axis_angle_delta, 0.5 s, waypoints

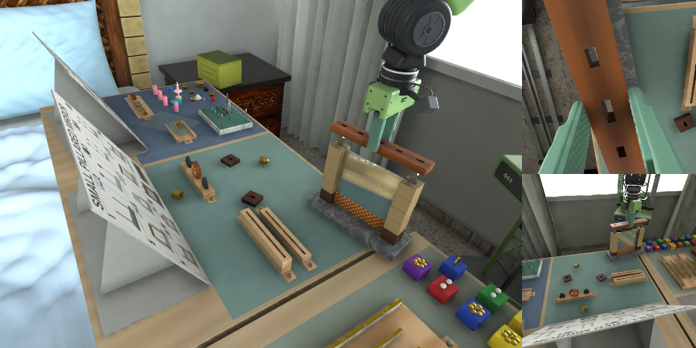R 670 91 223, 0 0 -100, 77 63 0, 35. Base. Camera 957 686 585, -6 -80 -59, -100 4 4

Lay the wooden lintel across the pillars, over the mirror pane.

position: 0.0 0.0 -0.7; rotation: 0.08 -0.99 -0.13 0.1; gripper: 0.0
base: 0.0 0.0 0.0
